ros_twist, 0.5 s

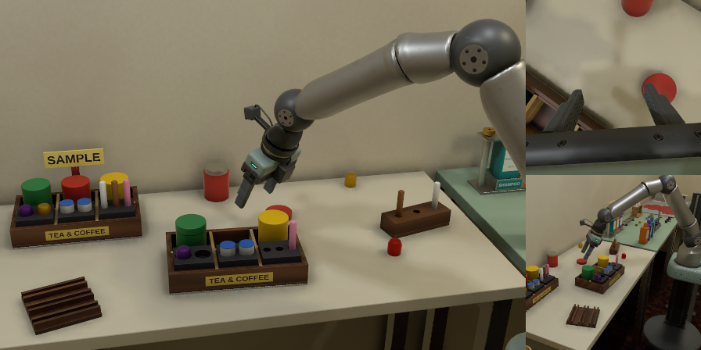R 458 -500 905, 24 -35 -91, -81 -58 1, 75. Camera 745 754 1573, -21 -87 -44, -97 23 2

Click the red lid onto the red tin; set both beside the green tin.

twist: {linear: {x: -0.120, y: -0.077, z: -0.050}, angular: {x: -0.06, y: -0.06, z: -0.21}}
gripper: {position: 0.075}
